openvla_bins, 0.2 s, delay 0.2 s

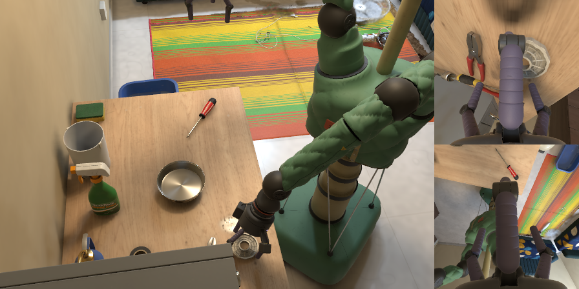R -19 -362 1254, -1 62 78, -80 -47 36, 102. L 62 290 1270, -37 76 53, 71 -14 70, 102. Camera 1203, 1 -62 -78

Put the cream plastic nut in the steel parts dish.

128 128 128 128 128 128 255 128 128 128 128 128 128 203
